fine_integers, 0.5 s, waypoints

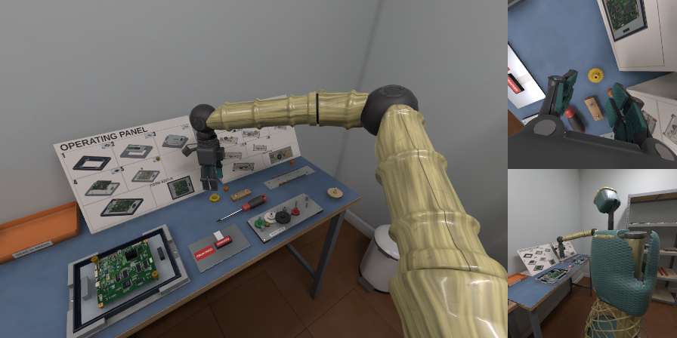R 787 -107 100, -1 0 -100, 89 -45 -1, 60. Base. Head -20 35. Camera 133 -30 605, 77 -27 -58, -33 -94 0
78653,-10660,10010,-26752,-16419,146,6037,0,0,0,-3410,6195

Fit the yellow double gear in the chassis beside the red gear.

79281,-10168,6500,-26767,-16431,33,6036,-4,0,-3,-3407,6195
